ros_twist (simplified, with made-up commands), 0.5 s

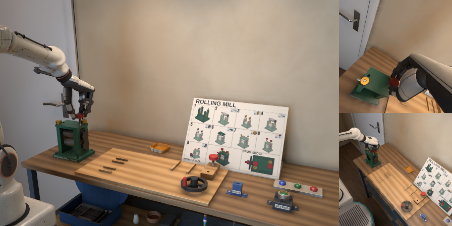R 567 111 212, 0 0 -100, 100 -8 0, 28, tips 24 41 176, 34 89 177, 8 93 178, -14 61 79, -31 59 72. Base. Camera -478 -842 609, 87 41 -28, 43 -90 0

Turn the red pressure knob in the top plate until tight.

twist: {linear: {x: 0.002, y: 0.001, z: 0.000}, angular: {x: 0.00, y: 0.00, z: -1.30}}
gripper: {position: 0.013}
thumb: {thumb_x: 0.000, thumb_y: 0.000, thumb_z: 0.000}
index: {index_x: 0.001, index_y: 0.004, index_z: 0.001}
middle: {middle_x: 0.001, middle_y: -0.003, middle_z: -0.001}
ring: {ring_x: 0.000, ring_y: 0.000, ring_z: 0.000}
little: {little_x: 0.000, little_y: 0.000, little_z: 0.000}
cmd_vel: {linear: {x: 0.000, y: 0.000}, angular: {z: 0.000}}
